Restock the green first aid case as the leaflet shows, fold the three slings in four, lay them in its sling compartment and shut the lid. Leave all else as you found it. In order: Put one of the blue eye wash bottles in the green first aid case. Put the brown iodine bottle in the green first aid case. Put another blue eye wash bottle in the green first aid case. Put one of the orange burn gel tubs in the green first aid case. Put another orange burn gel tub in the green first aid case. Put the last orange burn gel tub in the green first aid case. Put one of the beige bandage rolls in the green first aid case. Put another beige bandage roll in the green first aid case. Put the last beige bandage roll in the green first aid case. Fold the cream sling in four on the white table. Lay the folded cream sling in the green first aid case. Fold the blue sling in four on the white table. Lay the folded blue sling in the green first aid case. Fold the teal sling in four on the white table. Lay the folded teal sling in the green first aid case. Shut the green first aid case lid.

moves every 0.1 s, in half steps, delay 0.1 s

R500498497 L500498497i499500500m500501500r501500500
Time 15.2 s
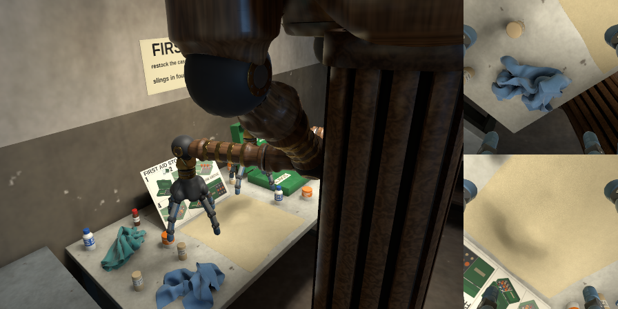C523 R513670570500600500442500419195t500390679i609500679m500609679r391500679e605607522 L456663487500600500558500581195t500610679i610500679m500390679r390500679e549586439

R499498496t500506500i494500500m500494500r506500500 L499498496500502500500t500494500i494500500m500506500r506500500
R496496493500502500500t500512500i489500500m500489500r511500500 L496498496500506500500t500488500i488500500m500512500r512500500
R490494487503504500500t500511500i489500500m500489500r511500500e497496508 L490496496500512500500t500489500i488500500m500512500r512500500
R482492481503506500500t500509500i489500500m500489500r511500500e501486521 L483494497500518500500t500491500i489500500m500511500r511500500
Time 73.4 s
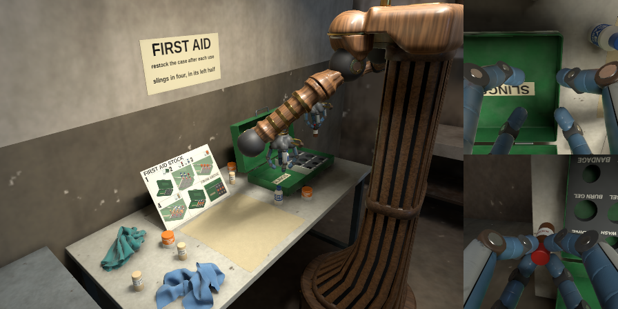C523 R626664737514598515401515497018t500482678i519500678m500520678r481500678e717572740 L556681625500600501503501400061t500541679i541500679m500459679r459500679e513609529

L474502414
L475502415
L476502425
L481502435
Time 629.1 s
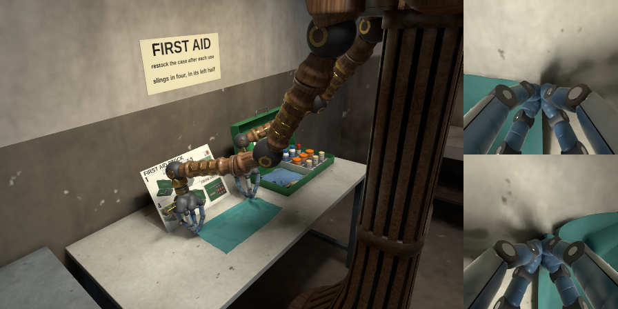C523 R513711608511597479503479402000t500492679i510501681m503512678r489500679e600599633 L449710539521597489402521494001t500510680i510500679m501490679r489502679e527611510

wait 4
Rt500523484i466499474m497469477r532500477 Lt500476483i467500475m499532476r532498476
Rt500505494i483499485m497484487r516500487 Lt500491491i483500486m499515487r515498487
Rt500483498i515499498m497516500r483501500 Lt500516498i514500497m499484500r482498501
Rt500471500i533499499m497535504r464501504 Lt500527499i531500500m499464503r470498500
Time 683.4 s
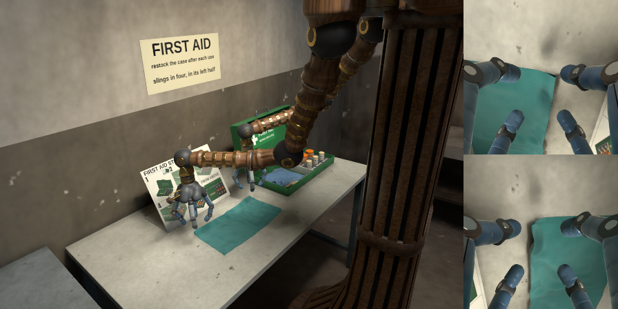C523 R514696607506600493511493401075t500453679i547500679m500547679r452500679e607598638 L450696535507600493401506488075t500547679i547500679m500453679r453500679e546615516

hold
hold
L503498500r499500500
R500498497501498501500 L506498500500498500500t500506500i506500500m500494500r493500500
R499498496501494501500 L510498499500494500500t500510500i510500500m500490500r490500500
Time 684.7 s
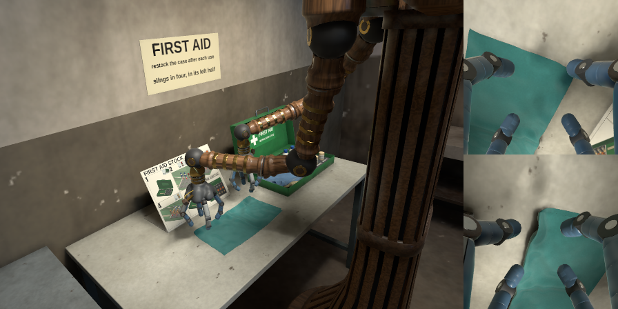C523 R509695604505600496536494407075t500453679i547500679m500547679r452500679e600595639 L461695534505600496407503464095t500557679i557500679m500443679r443500679e557620505

R487496487503478503500 L537500495501478501500
R486496486501478504500 L537500492500478500500e505512439
R487498487500478503500 L535498493501478499500e486512415
R489498489500478503500 L533498493503478500500
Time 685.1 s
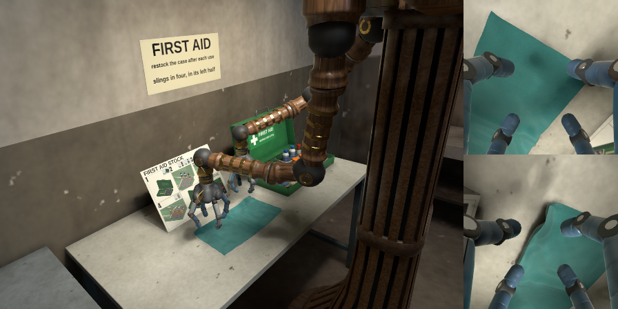C523 R506695601504600498550496413075t500453679i547500679m500547679r452500679e596593639 L468695534504600496413501450095t500557679i557500679m500443679r443500679e561623491

R487498487500478503500 L534500492503478500500
R487496487500478503500 L537500492503478500500
R487496487500478503500 L540500492503478500500
R489498489500478503500 L540498495503478500500
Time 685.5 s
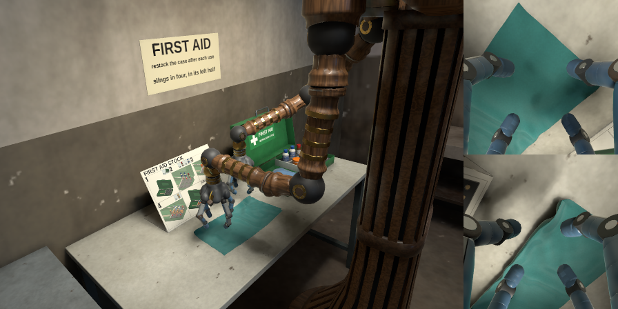C523 R502695598502600498566497425075t500453679i547500679m500547679r452500679e592591638 L475695533502600497425500434095t500557679i557500679m500443679r443500679e553623466

R489498489501478501500 L538498496501478499500
R487498487501478501500 L538500496501478499500
R486498489500478503500 L537500495503478500500
R485498487500478503500 L537500495501476501500
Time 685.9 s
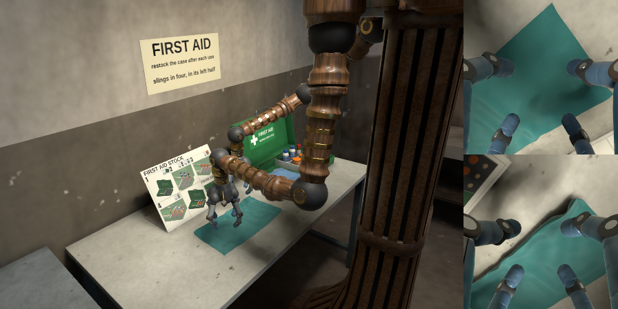C523 R499694596502600499578498437075t500453679i547500679m500547679r452500679e587589638 L483695532502600499437500422095t500557679i557500679m500443679r443500679e553622456

R483502486501478504500 L538500499500476500500
R482504484501476504500 L538502499500478500500
R480506483501476501500e466486486 L540502503500478500500
R479508481501478501500e462486481 L540504506499478499500
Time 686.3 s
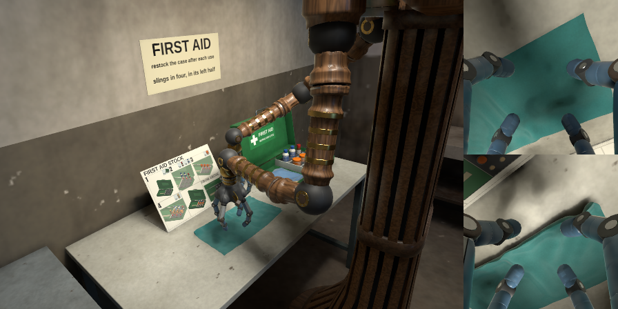C523 R495695592499600500588500453075t500453679i547500679m500547679r452500679e583587636 L491696532500600499453500412095t500557679i557500679m500443679r443500679e554621449

R476508481501478501500 L540506512497478497500
R476510481501478501500 L541508516497478497500
R478510480501478501500 L541510516499478499500
R478508480503478503500 L542510514499478499500
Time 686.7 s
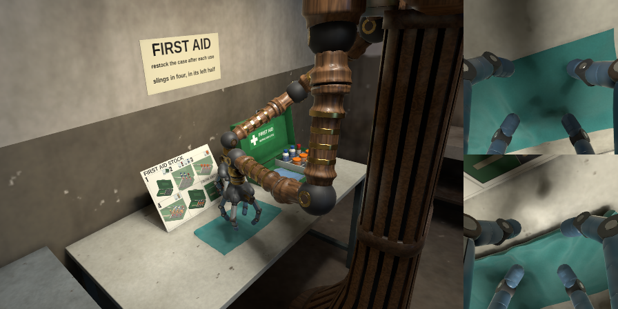C523 R489698588499600501595501469075t500453679i547500679m500547679r452500679e575584631 L500697534501600498469499405095t500557679i557500679m500443679r443500679e556621449

R478508480501478504500 L542510514497478497500
R476508481500478503500 L541510516497478497500
R476510481501478501500 L541510516497478497500
R476510481503476503500 L541508516497478497500
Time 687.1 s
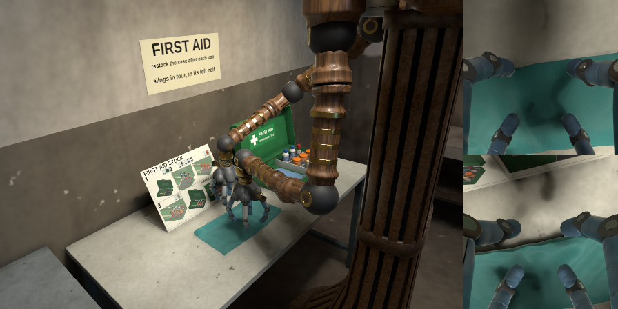C523 R483700584498600502599502486075t500453679i547500679m500547679r452500679e568583625 L509700538503600497486497401095t500557679i557500679m500443679r443500679e558621450

R480508483503478503500 L538508513499480499500
R482506484501482501500 L534508512499482499500
R487504487501488501500 L525506509499488499500
R494502494500492503500 L516502507499492499500
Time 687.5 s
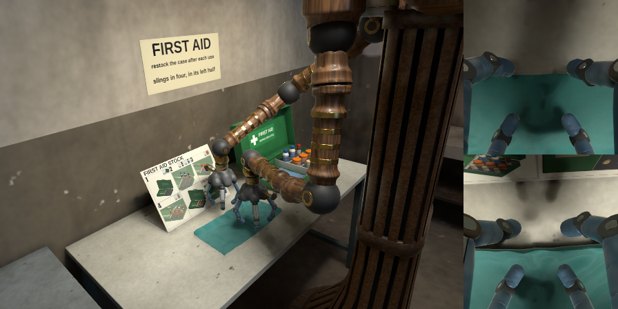C523 R478702580497600503600503503075t500453679i547500679m500547679r452500679e563582618 L517702541505600496503496400095t500557679i557500679m500443679r443500679e560621451

R499500499 L510500504
hold
R503498500500500500500 L503498500
hold
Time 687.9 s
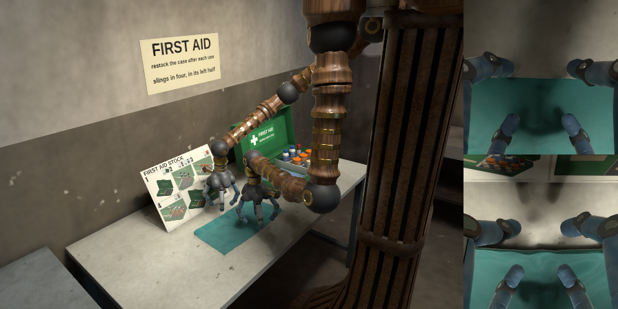C523 R477703579496600503600504506075t500453679i547500679m500547679r452500679e562582617 L519703542506600495506495400095t500557679i557500679m500443679r443500679e560622452

hold
R503500500 L503502500
R503504500 L503504500
R504510499 L503510497
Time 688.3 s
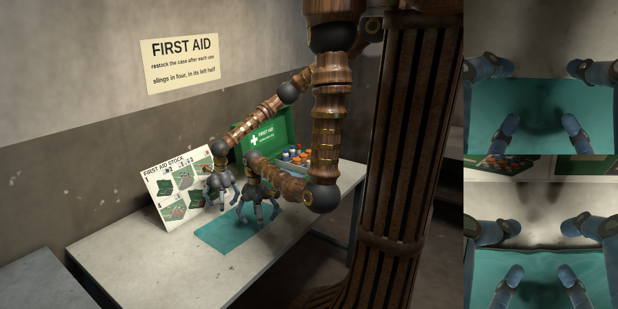C523 R477703579496600503600504506075t500453679i547500679m500547679r452500679e562582617 L519703542506600495506495400095t500557679i557500679m500443679r443500679e560622452

R504516496 L503518494e493500499
R504522496 L504524493
R503526497 L503526492
R504524496 L504524493
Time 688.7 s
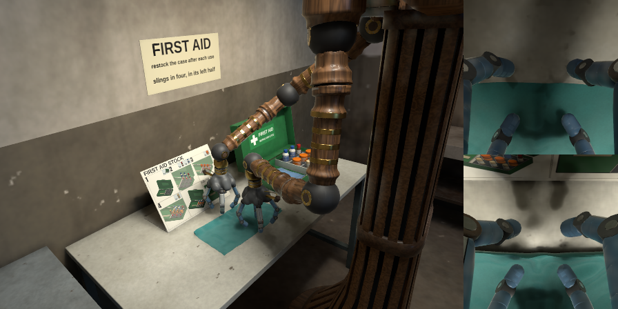C523 R477707578497600503600503506075t500453679i547500679m500547679r452500679e562584614 L519707541506600495506495400095t500557679i557500679m500443679r443500679e559622451

R504520496 L503520494
R503514497 L503514497
R503508500 L503508497
R503502500 L503504497
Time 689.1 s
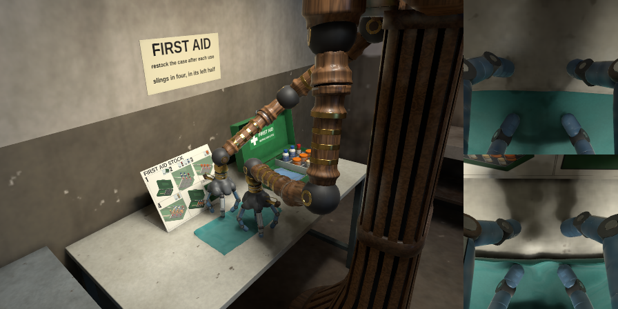C523 R477712578497600503600503506075t500453679i547500679m500547679r452500679e561586610 L519712540506600495506495400095t500557679i557500679m500443679r443500679e560621451

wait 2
R503498500
hold
L501498501
L503498503
hold
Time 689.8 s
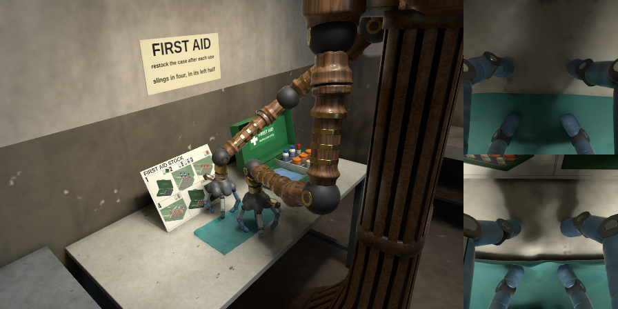C523 R477713578496600503600503506075t500453679i547500679m500547679r452500679e561586609 L519712539506600495506495400095t500557679i557500679m500443679r443500679e560621451

hold
hold
R503500500 L503500500
R503504500 L503504500
R503504500 L503506500
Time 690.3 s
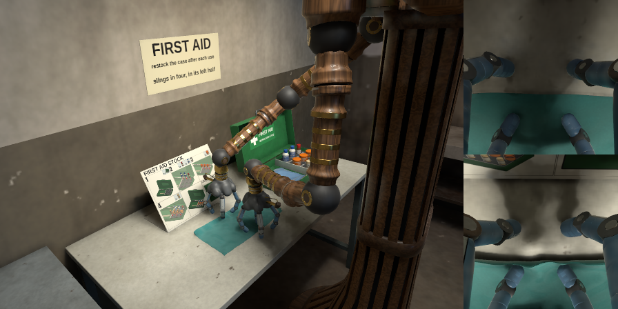C523 R477713578496600503600503506075t500453679i547500679m500547679r452500679e561586609 L519712540506600495506495400095t500557679i557500679m500443679r443500679e560621451

R503504500 L503504500
R503504500 L503504500
R503504500 L503506500
L501506499
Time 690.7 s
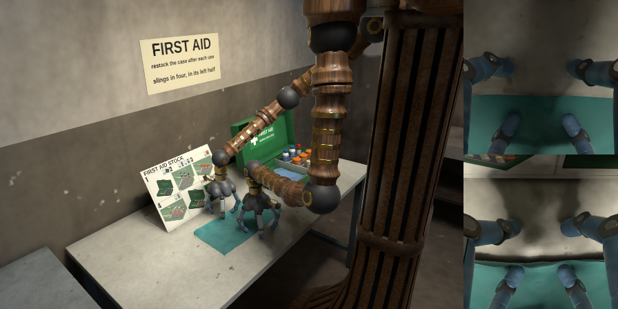C523 R477714577497600503600503506074t500453679i547500679m500547679r453500679e561586608 L519713540505600496506495400094t500557679i557500679m500443679r443500679e560621451

Lm500499500
R503506503 Lr499499501
L504506499
Rr500500501
hold
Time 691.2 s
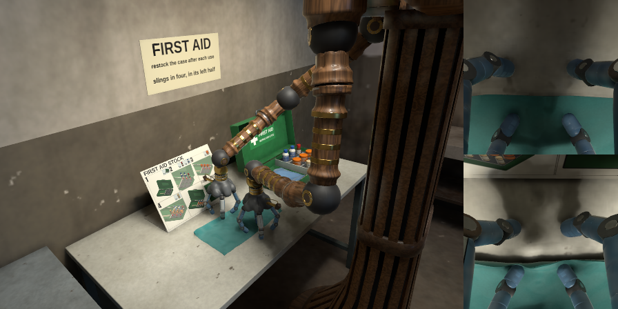C523 R477714577497600502600503506074t500453679i547500679m500547678r453500678e561586608 L519713540505600496506496400094t500557679i557500679m501443678r444501678e560621451

Lm499498501
Rm499502501
Rt500502500i498500500m499500501r501500501 Lt500499500i498500500m499500501r500499501
R506506500t500506500i495500500m500496501r505500501 L501506499t500495500i495500500m500504500r504499500
Rr505500500 L500506500i495500500
R507506499t500506500i495500500m499495500r505500500 L499506501t500495500i495500500m499505500r504499500
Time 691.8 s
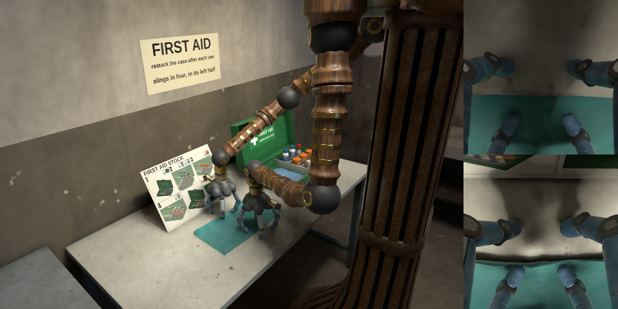C523 R477714577497600502600503506073t500454679i547500679m500546679r453500679e561586608 L519713540505600496506496400093t500557679i557500679m500444679r443501679e560621451

R507506499t500506500i495500500m499495500r506500500 L499506501t500495500i495500500m499504500r504499500
R506506497t500505500i495500500m499495500 L499504501t500495500i495500500m499504501r504499501
R507504499500500500500t500506500i495500500m499496500r505501500 L499504501t500495500i495500500m499504501
R507504499t500506500i495500500m499496500r505501500 Lt500495500i495500500m499504501r503499501
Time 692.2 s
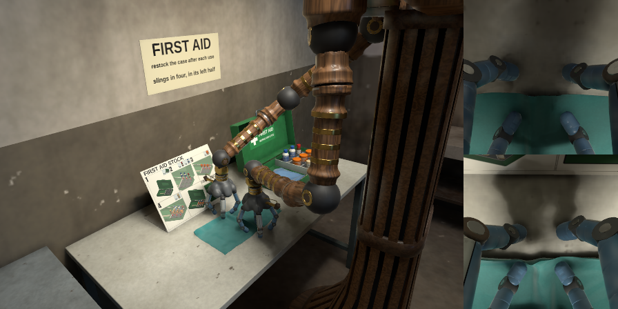C523 R478714577497600502600503506058t500463679i540500679m501540678r460499679e561586608 L518714541505600496506496400081t500549679i549500679m501449678r449501678e560622452

R507504499500500500500t500505500i495500500m499496500r505501500 L501506501t500495500i495500500m499505500r504499500
R507504499t500506500i495500500m499496501r504501500 L500506503t500495500i495500500m499505500r504499500
R507504499499500499500t500506500i495500500m499496501r504501501 L499506501t500495500i495500500m499505500r504499500
R507504499t500506500i495500500m499496501r504501501 L500504500t500495500i495500500m499505500r504499501
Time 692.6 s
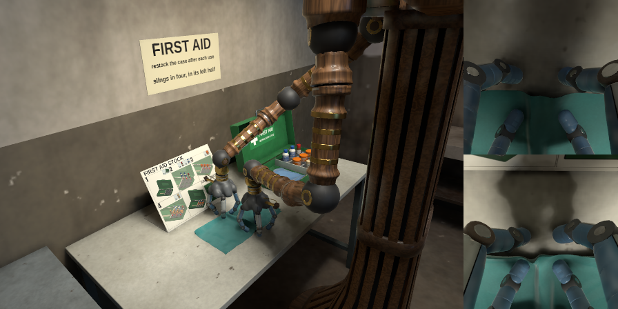C523 R479714576497600501600502506046t500469679i534500679m501535678r465499679e561587608 L518714541505600496506496400069t500543679i544500679m501454679r453501678e560622453

R507504496499500499500t500506500i495500500m499496500r505501500 L500504500t500495500i495500500m499504500r503499501
Rt500506500i495500500m499495500r506501500 L499504501t500495500i495500500m499504500r503499501
R509504497499500499500t500506500i494500500m499495500r505501500 Lt500495500i495500500m499504500r504499500
R509502497499500499500t500506499i494500499m499496500r505501500 L501504501t500496500i495500500m499504501r504499501
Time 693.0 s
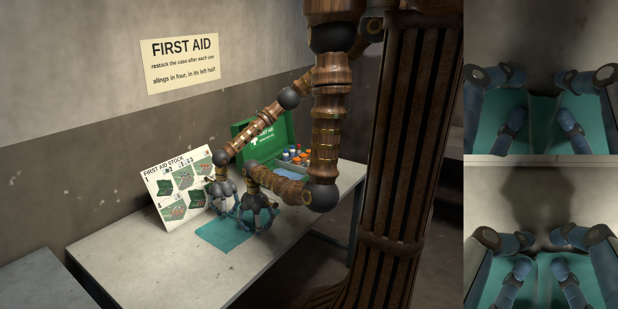C523 R479714575499600500600501506034t500477679i528500679m501530679r470499679e561587608 L517714542505600496506495400058t500536679i538500679m501459678r458501678e560622454

R507502499499500499500t500506499i494500499m499496500r505501500 L500504503t500496500i495500500m499504501
R507504499497500497500t500505500i495500500m499496500r505501500 L499504501t500496500i495500500m499504501r503499501
R507504499497500497500t500504500i496500500m499496500r505501500 L499504501t500496500i495500500m499504500r504499500
R506502497497500497500t500505500i496500500m499496500r505501500 Lt500496500i495500500m499505500r504499500
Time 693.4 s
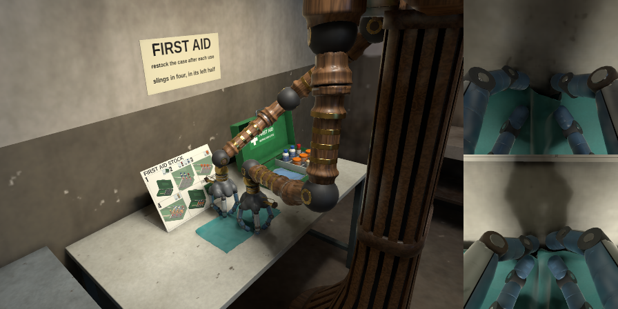C523 R480714575501600498600499506022t500484679i522500679m501525678r476499679e561587608 L516714542505600496506495400047t500531679i532500679m501464679r463501678e560622455

R509504497499500496500t500505500i495500500m499495500r505501500 L500504503t500495500i495500500m499504500r504499501
R509504497499500496500t500505500i495500500m499495500r505501500 Li494500500m499504501r503499501
R509506497497500497500t500505500i495500500m499495500r506501500 L499502501t500495500i494500500m499504501r503499501
R510506496496500496500t500505500i495500500m499495500r506500500 L499504501t500495500i494500499m499504500r504499500
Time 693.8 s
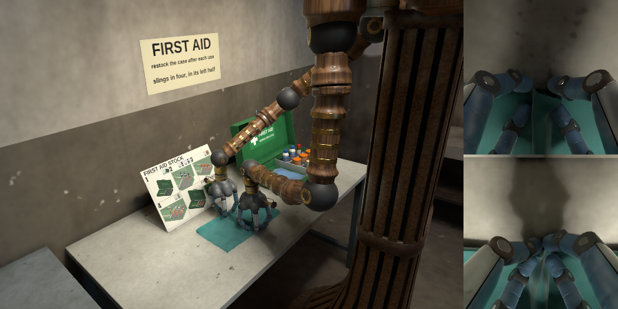C523 R481714574503600497600497506012t500490679i517500679m501521679r480500679e561587606 L515714543505600496506495400036t500525679i526500679m501469678r468501678e560622456

R510506496496500496500t500506500i494500500m500494500r501500499 L500506503t500495500i494500499m499505500r504499500
R509506497496500496500t500507500i494500499m500493499 L499506501t500495500i495500500m499505500r504499501
R510508496496500493500t500504499i492500499m500491498 Lt500495500i495500500r503499501
R509506497t500501498i492500499m500497498 L500506500t500495500i495500500m499504501r503498501
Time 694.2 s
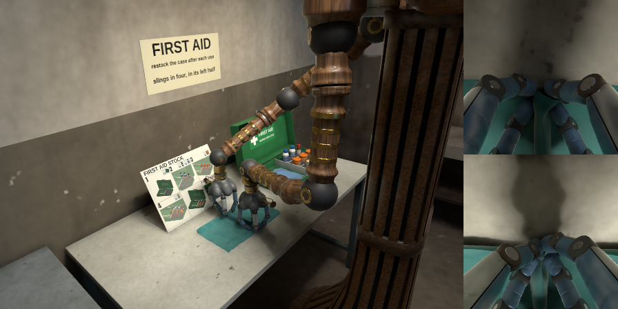C523 R481714574505600494600495506007t500493681i514500680m500519681r481501680e560586605 L515714544506600496506495400026t500520679i520500679m501475678r472502678e560623457

Ri491500500 L500506503t500495500i495500500m499504501r504498501
Ri489501499 L500506503t500495500i495500500m499504501
R509508497t500507497i488501496m500493497r505500498 L499506501t500495500i494500500m499504501r504498501
R510508499t500517491i478501485m500481490r518500490 Lt500494499i493500499m499505500r504498500
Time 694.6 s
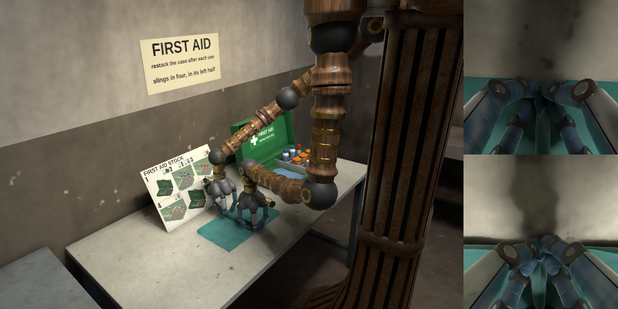C523 R481713574508599493600493506006t500491681i511499683m500517680r480500680e559586605 L514714545505600496506495400013t500514679i515500680m501481679r478502678e560623458

R508506500t500526484i467501473m500471481r529500481 L497506500t500493499i497500499m499505500r505498500
Rt500529481i461501468m500467477r534500477 L497508500t500494499m499501500r505498500
L500508500t500497498r505499500
R503504497i461499470r532501478 L501506501t500493496i491500495m499506497r505499497
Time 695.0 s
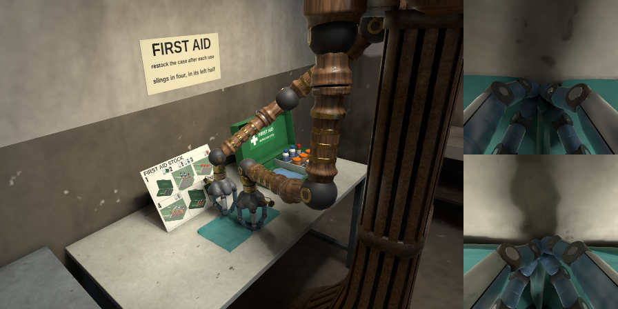C523 R482713574509599493599492506000t500494680i511501682m500513677r483499678e559586604 L513714545506600496506495400008t500512681i515500681m501484679r482501679e560623459

Lt500484491i478500488m499519490r517499490
R504504499 Lt500476485i467500478m498530481r527499481
Lt500473482i462500473m499533476r532499477
R504506499 Lm500531478
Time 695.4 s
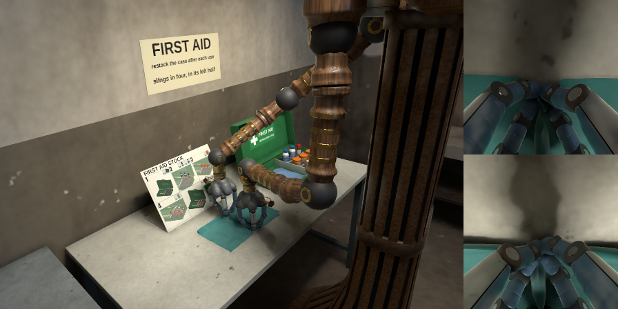C523 R482713574509599493599492506000t500494680i511501682m500513677r483499678e559586604 L513714545506600495506495400004t500510680i514499680m501486678r484501678e560623460

Lr531499479
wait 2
R504502499 L501502499r530499479
R504498499 L503498497
R504492499 L504492499501500501500
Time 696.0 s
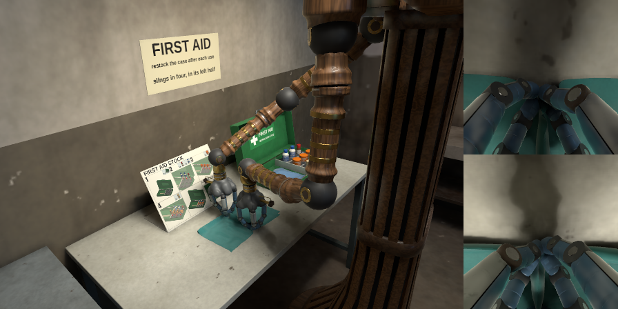C523 R482713574508599493599492506000t500494680i511501682m500513677r483499678e559586604 L513714545506600495506495400002t500509679i514499680m501488678r485501678e560623460

R506484500 L504484499
R506476500500500503500 L504478499501500501500
R504474499 L504474499501500501500
R506474500 L504472499i464503474
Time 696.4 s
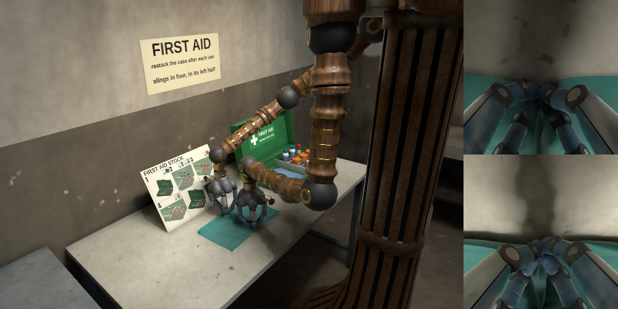C523 R482709573507599493600493506000t500494680i511501682m500513678r483500678e561586609 L513710545505600497506496400000t500508679i513497680m501488677r485501677e560623457

R504474501 L504474499501500501500
R503472500501500501500 L503474500
R504472499 L503474500500500503500
R503474500 L504474499500500503500
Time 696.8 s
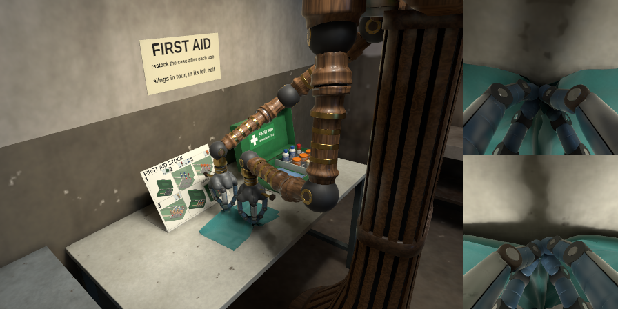C523 R482704573506600494600494506000t500494680i511501682m500513678r483500678e562585614 L514704545503600497506497400000t500508679i513497680m501488677r485501677e560622455

R503476500 L504474499501500501500
R504476499500500500500 L504476499501500501500
R504480499 L504480499501500501500
R503486500 L503486500
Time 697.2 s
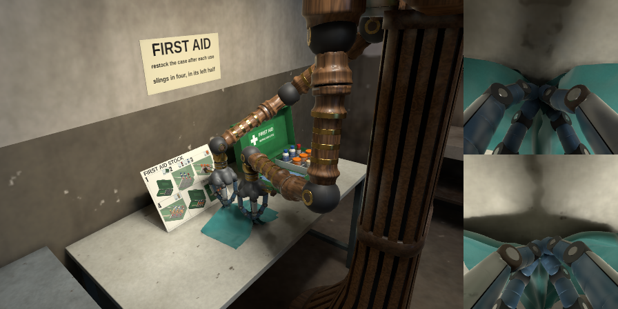C523 R482699573506600494600494506000t500494680i511501682m500513678r483500678e563584617 L514699544502600498506498400000t500508679i513497680m501488677r485501677e560622453

R503492500 L501492501
R503494500 L503496500
hold
hold
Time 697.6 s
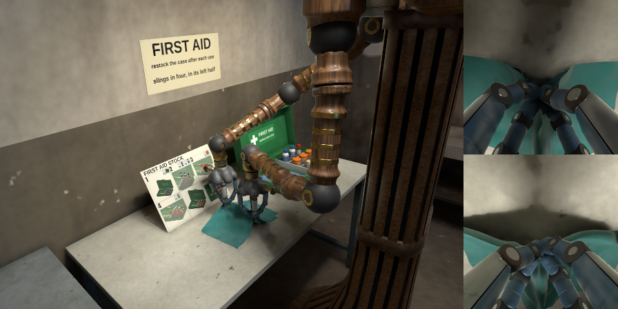C523 R482697573506600494600494506000t500494680i511501682m500513678r483500678e564583619 L514697544502600499506499400000t500508679i513497680m501488677r485501677e560622452

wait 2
R503492500 L503492500501500501500
R503484500e497490508 L503484500
R503470500e496486516 L503472500503500503500
R503458500e500484520 L503458500
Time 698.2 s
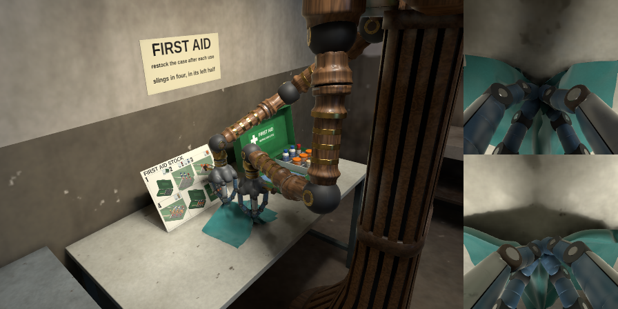C523 R482695573506600494600494506000t500494680i511501682m500513678r483500678e563582620 L514695544501600499506499400000t500508679i513497680m501488677r485501677e560622452

R504448499 L504448499501502504500
R503442500499502499500 L503442497503502506500
R503438500 L503440497504500504500
R504438499 L504440499504500504500e494498494
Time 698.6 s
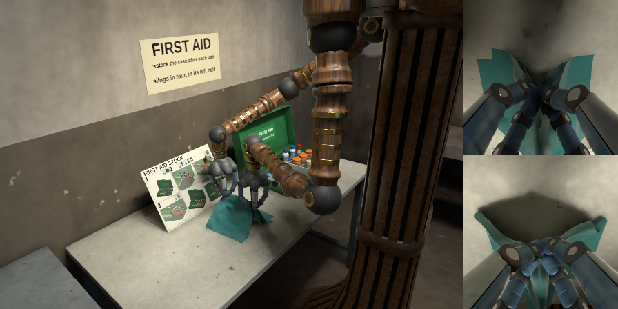C523 R483686573506600494600494506000t500494680i511501682m500513678r483500678e564579625 L514686544498600501505501400000t500508679i513497680m501489677r485501677e560621449

R503440500 L503440500504502504500e492498497
R503440500500502497500 L504440499504502504500
R506442503 L506442500504502504500
R508442506499504499500 L507444501501504504500
